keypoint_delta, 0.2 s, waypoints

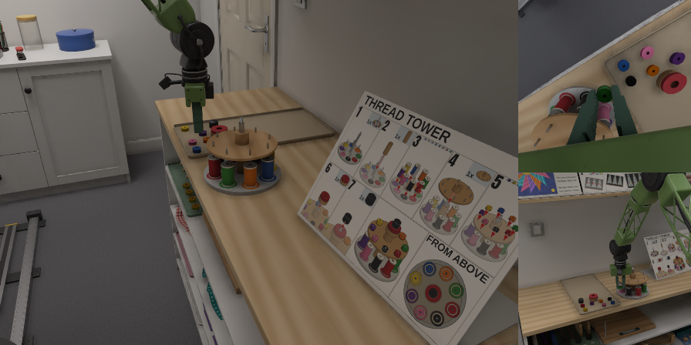R -161 460 1069, 0 100 0, -9 0 100, 23. Base. Camera 1369, 0 48 88, 100 0 0

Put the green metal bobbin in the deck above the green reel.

R521482452499500522503500477 B500500500
